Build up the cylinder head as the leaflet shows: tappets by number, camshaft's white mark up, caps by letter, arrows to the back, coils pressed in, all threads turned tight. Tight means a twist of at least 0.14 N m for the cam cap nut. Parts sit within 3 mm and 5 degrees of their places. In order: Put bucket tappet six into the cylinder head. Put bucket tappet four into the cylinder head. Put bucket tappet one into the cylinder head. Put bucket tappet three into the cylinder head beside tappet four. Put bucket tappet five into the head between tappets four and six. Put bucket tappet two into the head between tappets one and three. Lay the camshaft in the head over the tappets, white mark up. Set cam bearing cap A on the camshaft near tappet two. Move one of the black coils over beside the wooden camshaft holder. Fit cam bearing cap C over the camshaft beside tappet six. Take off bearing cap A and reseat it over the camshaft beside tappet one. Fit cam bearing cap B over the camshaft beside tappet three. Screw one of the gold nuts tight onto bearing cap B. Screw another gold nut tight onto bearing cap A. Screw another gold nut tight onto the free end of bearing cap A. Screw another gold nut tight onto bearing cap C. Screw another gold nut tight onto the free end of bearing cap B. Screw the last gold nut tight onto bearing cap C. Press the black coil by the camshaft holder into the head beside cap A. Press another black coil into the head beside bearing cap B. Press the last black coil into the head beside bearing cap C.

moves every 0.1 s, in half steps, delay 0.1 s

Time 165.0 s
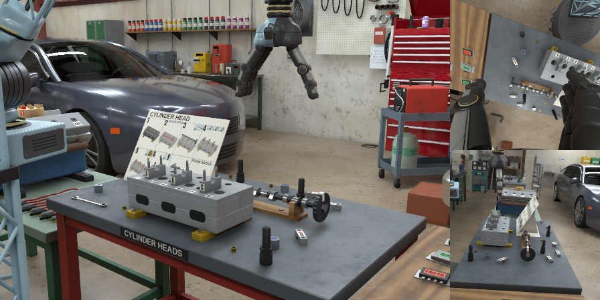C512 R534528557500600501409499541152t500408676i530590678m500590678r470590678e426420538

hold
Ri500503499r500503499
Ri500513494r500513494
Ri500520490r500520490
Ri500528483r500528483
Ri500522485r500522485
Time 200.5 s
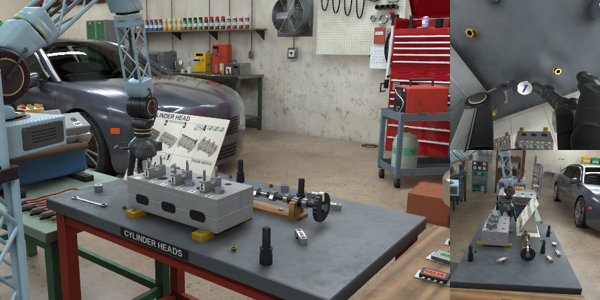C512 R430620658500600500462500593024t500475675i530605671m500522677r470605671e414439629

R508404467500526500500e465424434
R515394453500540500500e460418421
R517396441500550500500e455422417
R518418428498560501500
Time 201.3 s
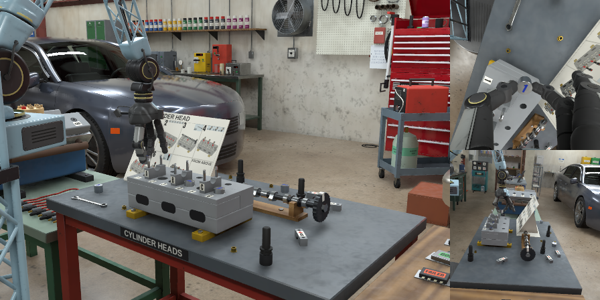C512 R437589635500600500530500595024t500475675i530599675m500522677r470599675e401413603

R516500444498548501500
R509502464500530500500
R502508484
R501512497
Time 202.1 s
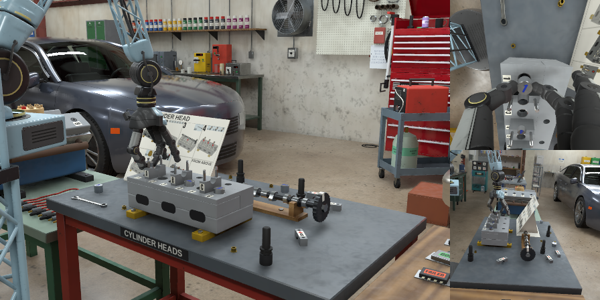C512 R440591622500600500564500577024t500475675i530599675m500522677r470599675e404413600

hold
hold
R497510499
R497520499
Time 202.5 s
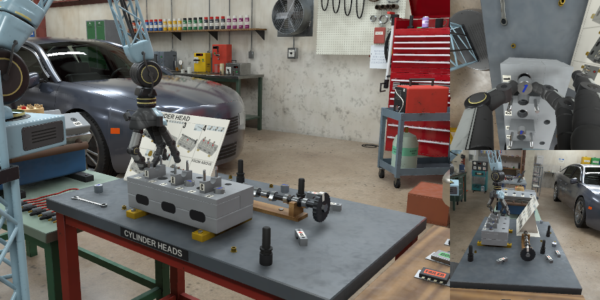C512 R440591622499600500564501577024t500475675i530599675m500522677r470599675e404414601

R497520499
R500514500
R500512500
R500512500
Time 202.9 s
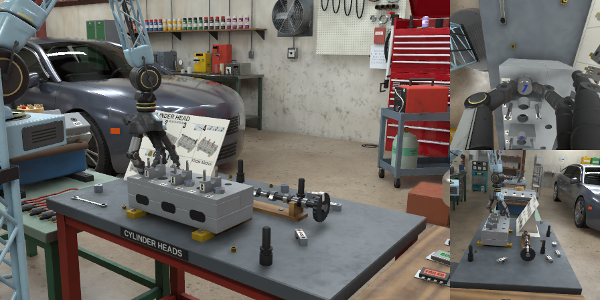C512 R440595622500600500564501577024t500475675i530599675m500522677r470599675e407416603

hold
R500502500
hold
hold
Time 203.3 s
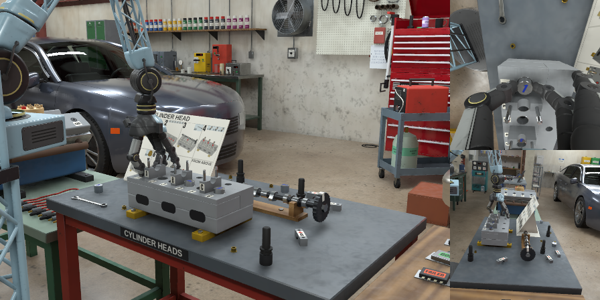C512 R440596622500600500564501577024t500475675i530599675m500522677r470599675e408417603

Rt500511497m500482494
Rt500501500m500499500
Rt500499500m500501500
hold
Rt500499500
Rt500499500m500501500
Rt500495500i500502499m500505500r500502499
Rt500490500i500513492m500510500r500513492
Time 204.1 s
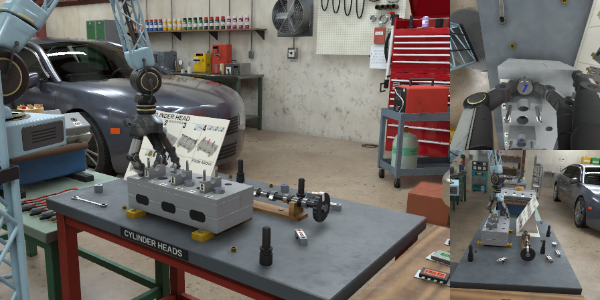C512 R440596622499600500564501577028t500473675i530599675m500524677r470599675e408417603

Rt500488501i500514491m500512501r500514491
R500500500t500488501i500513491m500511501r500513491
Rt500490501i500512491m500509501r500512491
Rt500497501i500513490m500504501r500513490
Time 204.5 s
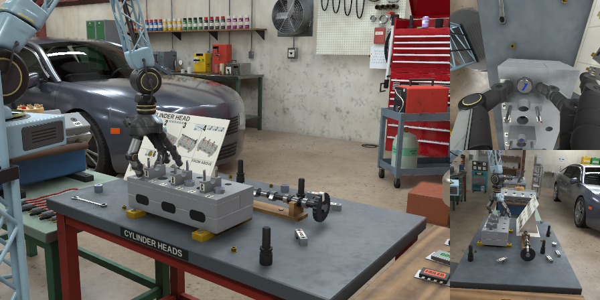C512 R440596622499600500564501577047t500463675i530612667m500533677r470612667e408417603

Rt500507499i500507494m500490498r500507494
Rt500518496i500497502m500476494r500497502
Rt500526493i500492506m500464488r500492506
Rt500499501i500504497m500507502r500504497
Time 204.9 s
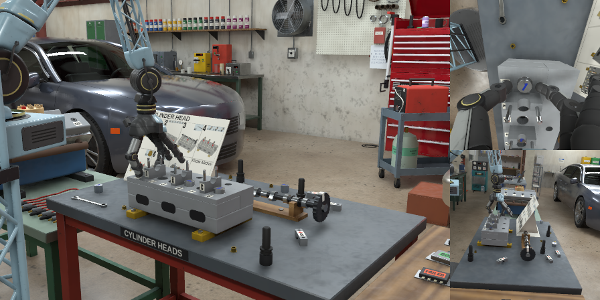C512 R440596622499600500564501577038t500466675i530621660m500527676r470621660e408417603

R497498499t500492503m500516505
R497496499t500490503m500518505
R495484504500502500500t500494501m500509502
R489466511500508500500t500498500m500502500
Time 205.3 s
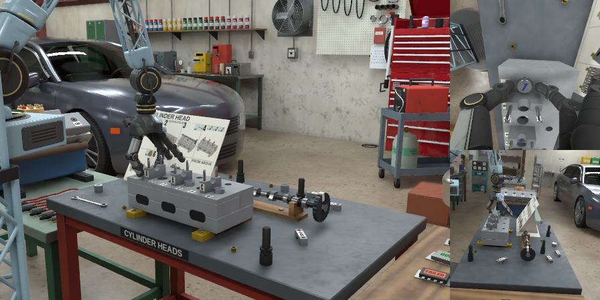C512 R440596622499600500564501577044t500466676i530625657m500533678r470625657e408417603

R472462526500520500500m500498499
R448476547500534500500t500501500m500497499e446484511
R432490562500544500500e452492520
R427494566500548500500e454496525
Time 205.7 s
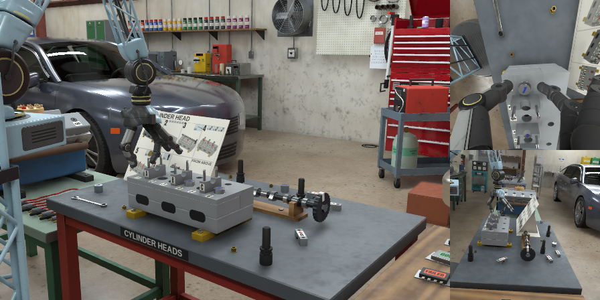C512 R434589628500600500574500567048t500464676i530625657m500535678r470625657e398412603

R426496567500548500500e455498527
R426506569500548500500e463506532
R426516569500550500500e469514541
R426530569500550500500e466522555
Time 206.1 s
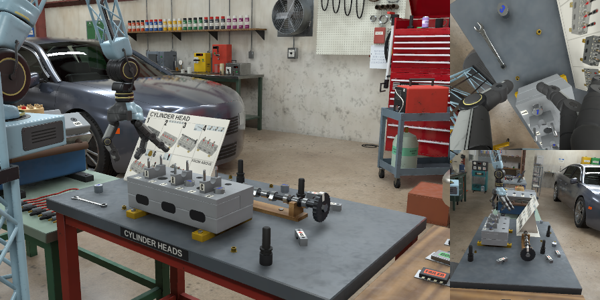C512 R418589642500600500593500536046t500464676i530625657m500534678r470625657e388412610

R426542569503550501500e457534569
R426552569503550501500e454542577
R429556565500548500500e455548576
R434558561500544500500e457550574
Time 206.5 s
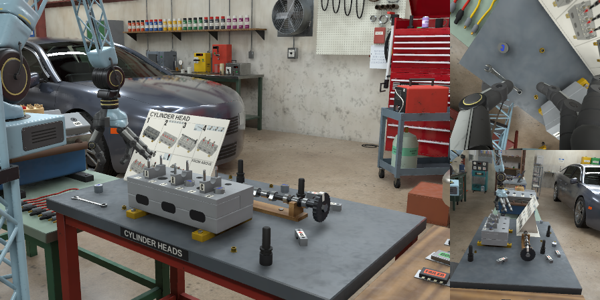C512 R402598657500600500600500499046t500464676i530625657m500534678r470625657e378419624

R439558557503540501500e455550566
R450548546503534501500e463542552
R463534532502524499500e473532535
R480522519502512499500e490520519
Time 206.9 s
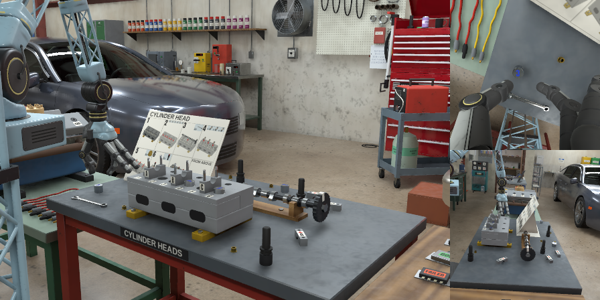C512 R389610669500600499595500469046t500464676i530625657m500534678r470625657e368430639

R492516507e505512511
R501510502e509508507
R502508499
R501506497
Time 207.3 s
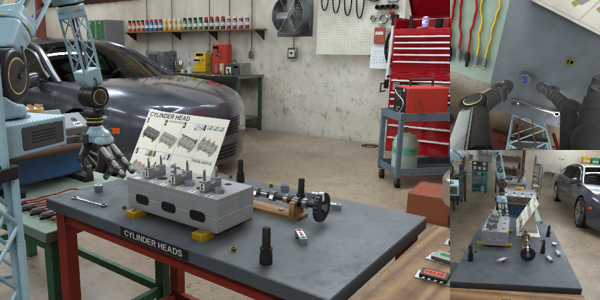C512 R386614672500600500593500464046t500464676i530625657m500534678r470625657e367434642

hold
hold
R500500500
R500500500500502500500
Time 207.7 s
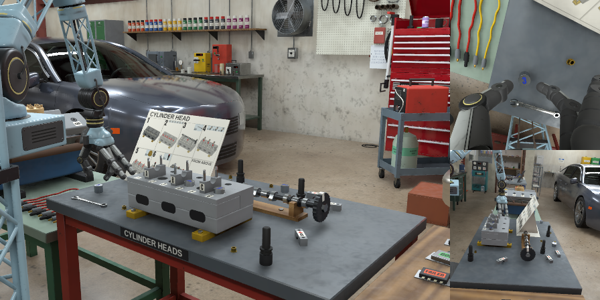C512 R386615672500600500593500464046t500464676i530625657m500534678r470625657e368434643

R500500500
R500500500
R500514500
R499530498
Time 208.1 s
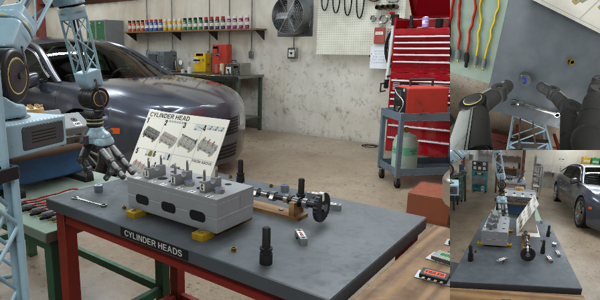C512 R386615672500600500593500463046t500464676i530625657m500534678r470625657e368434643

R497536499
R497532499
R499524498
R501518497
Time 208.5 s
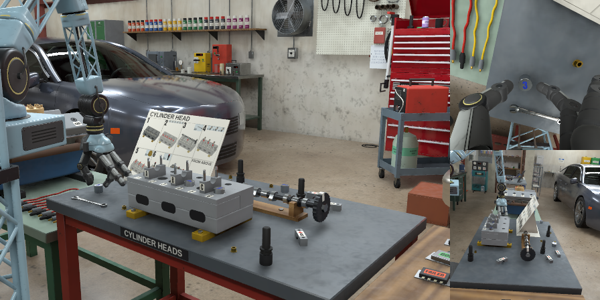C512 R386621672500600500593500463046t500464676i530625657m500534678r470625657e370439647

R500508500
R500502500
hold
hold
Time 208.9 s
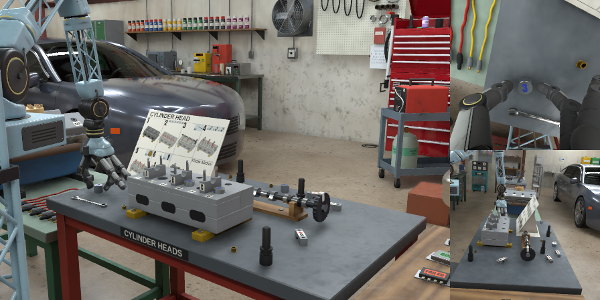C512 R386624671500600500593500463046t500464676i530625657m500534678r470625657e372441648

Rt500501500m500499500
Rt500505500m500496500
Rm500495500
Rt500505500m500495500
Rt500505500m500495500
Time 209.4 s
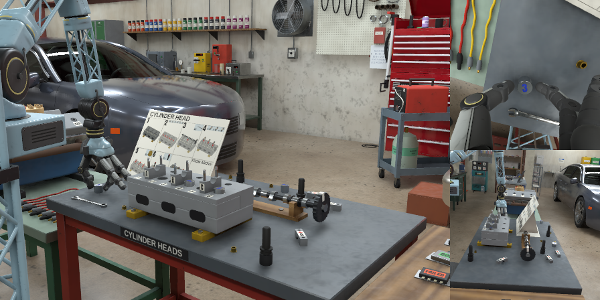C512 R386624671500600500593500463042t500466676i530625657m500532678r470625657e372441648

Rt500505500m500495500
Rt500505500m500495500
Rt500505500m500495500
Rt500502500m500495500
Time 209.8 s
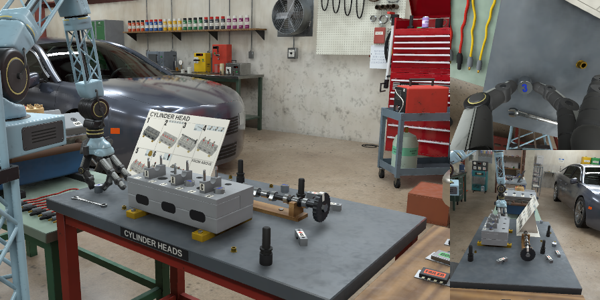C512 R386624671500600500593500463029t500472676i530625657m500525678r470625657e372441648

Rt500507498i500498501m500490497r500498501
Rt500515494i500495504m500477490r500495504
Rt500524490i500493506m500466483r500493506
Ri500492506r500492506
R500496500t500524490i500492506m500466484r500492506
